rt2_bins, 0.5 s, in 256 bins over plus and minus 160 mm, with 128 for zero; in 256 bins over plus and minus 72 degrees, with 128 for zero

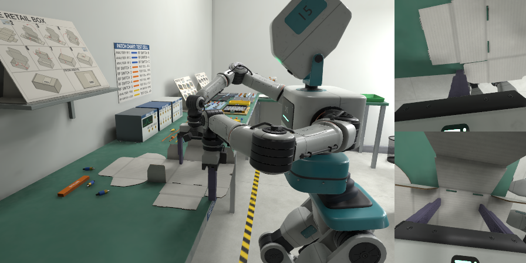R 491 -90 15, 0 0 -100, -99 10 0, 120. L 402 198 12, 0 0 -100, -9 -100 0, 0. Base. Camera 351 1032 461, 11 -96 -26, -99 -12 -1

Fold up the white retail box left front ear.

0 128 128 128 128 128 128 15 127 120 151 124 128 128 254 128 128 128
